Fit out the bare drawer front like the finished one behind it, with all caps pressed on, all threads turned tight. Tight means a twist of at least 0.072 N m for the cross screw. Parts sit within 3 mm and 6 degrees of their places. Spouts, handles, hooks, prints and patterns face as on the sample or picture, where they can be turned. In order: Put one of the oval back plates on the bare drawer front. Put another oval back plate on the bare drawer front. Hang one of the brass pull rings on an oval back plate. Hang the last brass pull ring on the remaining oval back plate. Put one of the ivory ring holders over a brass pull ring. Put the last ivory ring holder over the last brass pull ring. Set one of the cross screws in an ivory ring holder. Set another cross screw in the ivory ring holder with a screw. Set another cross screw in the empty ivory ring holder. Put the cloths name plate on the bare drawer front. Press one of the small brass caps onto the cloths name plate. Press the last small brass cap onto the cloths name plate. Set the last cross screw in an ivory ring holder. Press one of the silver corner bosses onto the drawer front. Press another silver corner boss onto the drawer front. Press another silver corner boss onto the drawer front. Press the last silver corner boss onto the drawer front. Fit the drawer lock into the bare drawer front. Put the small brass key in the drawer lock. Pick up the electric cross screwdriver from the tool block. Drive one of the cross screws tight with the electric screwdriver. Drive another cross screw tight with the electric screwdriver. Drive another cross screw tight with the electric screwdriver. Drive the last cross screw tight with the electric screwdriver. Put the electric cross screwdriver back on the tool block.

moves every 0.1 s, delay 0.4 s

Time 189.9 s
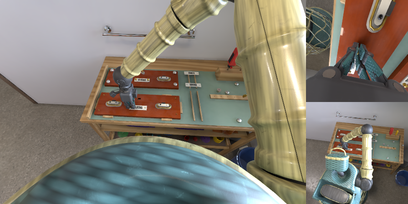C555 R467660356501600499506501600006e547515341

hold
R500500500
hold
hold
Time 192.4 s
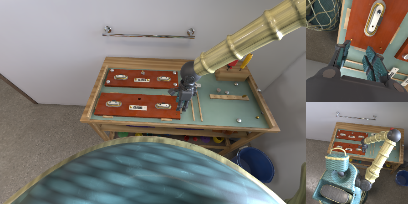C555 R541650350500600499506501600046e610499317

R562500496e540506461
R562500495e538508460
R563499496e536509459
R563499496e533510459
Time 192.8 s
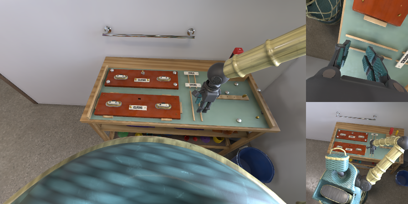C555 R568650348500600499506501600046e631501302

R563499496e530511458
R563500496e527512460
R563499497e524513461
R562499497e522514463
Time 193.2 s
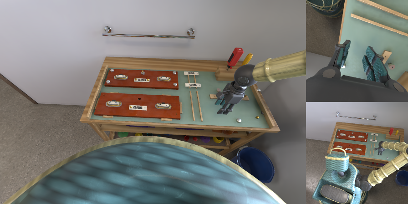C555 R596650345500600499506501600046e649505283

R560499496e519514466
R556500497e515512472
R544507498e511513484
R529513499e507512495
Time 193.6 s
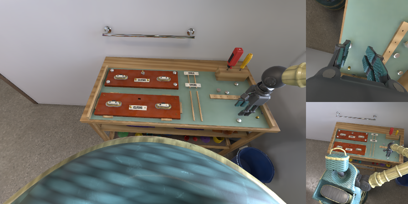C555 R623650343500600499506501600046e662510264

R515515500e503509503
R505512501e501505505
R500507501
R499504500
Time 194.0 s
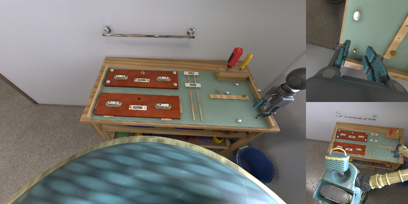C555 R647652341500600499506501600046e670519252

hold
hold
hold
hold
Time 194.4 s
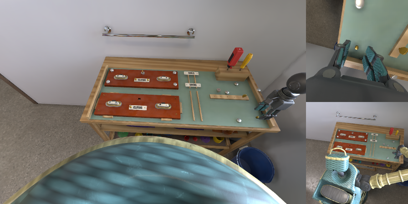C555 R650657341500600499506501600046e670520253

hold
R499499501
hold
R499499500
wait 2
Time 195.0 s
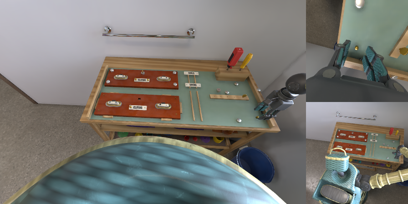C555 R650657341501600499506501600046e670520253

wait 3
R500506499500500500476
R501513499
R501517499
R500517500
R500513499
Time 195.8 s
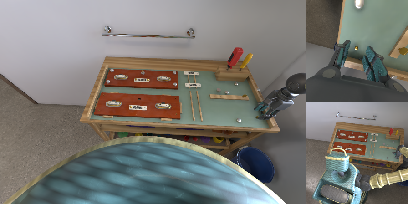C555 R650657341501600499506501600046e670520253

R500507500e501505503
R499502500e501503500
Re501501499
hold
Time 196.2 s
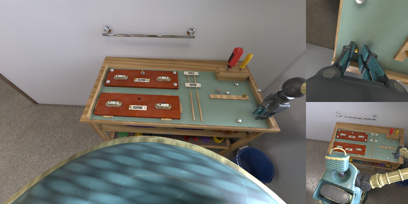C555 R650664341500600499506501600022e670523257

hold
R500500500500500499478
hold
hold
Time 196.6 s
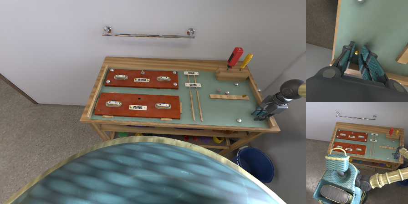C555 R650666341500600499506501600022e670524258

hold
hold
hold
R499492500
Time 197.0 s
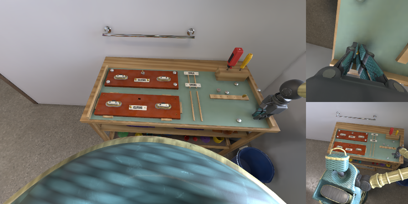C555 R651666341501600499506501600007e670524258

R498482500
R494471500e499488485
R488464501e498485484
R475469503
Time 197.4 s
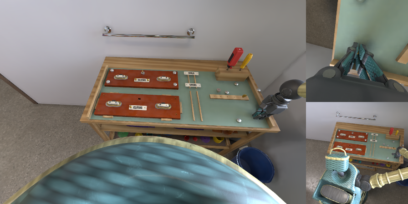C555 R650666341501600499506501600006e670524258

R461480504
R448491505e484483524
R441497505e482486531
R439500504e479486536
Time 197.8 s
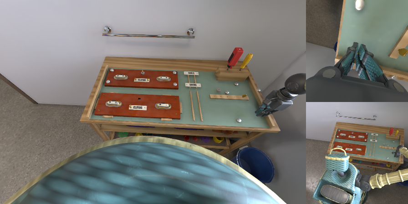C555 R648655341501600500506500600006e670519253

R438500505e476486539
R438500505e473487540
R438500505e471489540
R438500505e469490541
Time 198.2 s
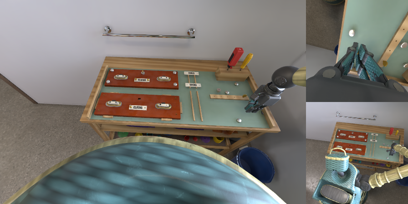C555 R628649343502600499506501600006e663510262

R438499506e466491541
R438500506e463493540
R438500505e461494539
R438500505e459495538
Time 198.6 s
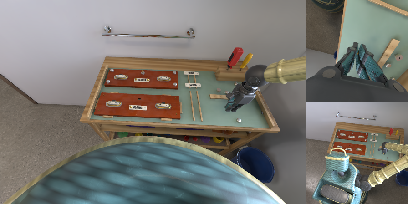C555 R601649345502600499506501600006e650504281

R438500505e457496536
R438500505e456498534
R438499506e455499532
R438500506e454501530
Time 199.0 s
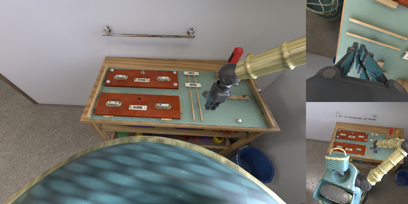C555 R574649347502600499506501600006e633500299

R438500506e453502528
R439500506e453503525
R439500506e453504523
R438500506e453506521
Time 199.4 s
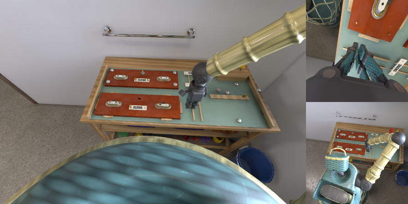C555 R547650349502600499506501600006e613499315

R439500505e454507519
R441500505e456508516
R445500505e459509513
R458506504
